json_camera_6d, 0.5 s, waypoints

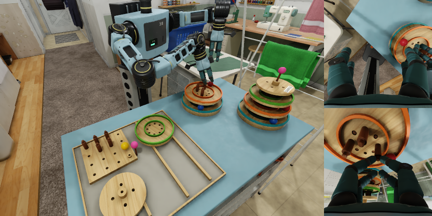R 252 -150 833, 43 75 51, 19 -62 76, 6, tips 19 -11 131, 19 11 131, -19 9 130, -19 -9 130. L 298 -307 887, 3 77 63, -23 62 -75, 112, tips 19 66 131, 19 -66 131, -19 -66 131, -19 66 131. Base. Camera 555, -3 -77 -63
{"right": {"position": [0.252, -0.150, 0.833], "rotation": [-0.882, 0.227, 0.413, 0.193, -0.625, 0.757], "gripper": 0.006, "thumb": [0.019, -0.011, 0.131], "index": [0.019, 0.011, 0.131], "middle": [-0.019, 0.009, 0.130], "ring": [-0.019, -0.009, 0.130]}, "left": {"position": [0.298, -0.307, 0.887], "rotation": [0.973, 0.120, -0.195, -0.227, 0.622, -0.750], "gripper": 0.112, "thumb": [0.019, 0.066, 0.131], "index": [0.019, -0.066, 0.131], "middle": [-0.019, -0.066, 0.131], "ring": [-0.019, 0.066, 0.131]}, "base": [0.000, 0.000, 0.000]}

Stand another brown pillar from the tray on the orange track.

{"right": {"position": [0.247, -0.166, 0.814], "rotation": [-0.882, 0.227, 0.412, 0.193, -0.624, 0.757], "gripper": 0.018, "thumb": [0.019, -0.019, 0.130], "index": [0.019, 0.019, 0.130], "middle": [-0.019, 0.017, 0.130], "ring": [-0.019, -0.017, 0.130]}, "left": {"position": [0.298, -0.307, 0.887], "rotation": [0.973, 0.120, -0.195, -0.227, 0.622, -0.749], "gripper": 0.112, "thumb": [0.019, 0.066, 0.131], "index": [0.019, -0.066, 0.131], "middle": [-0.019, -0.066, 0.131], "ring": [-0.019, 0.066, 0.131]}, "base": [0.000, 0.000, 0.000]}
